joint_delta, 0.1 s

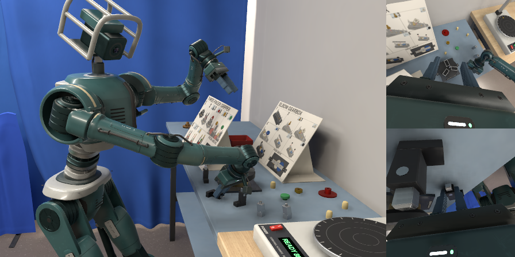R joints 73 -5 -87 42 -71 88 77, 451 91 18, -49 30 -82, -52 -85 0, 19. L joints 75 62 -29 125 -103 102 41, 443 279 371, 69 -12 -71, -17 -99 1, 50. Torso joints 408. Base. Camera 718 -1235 580, -26 94 -23, 96 28 3

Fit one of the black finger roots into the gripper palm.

R517528508563507504540481 L501500500501500501501500 B500500500
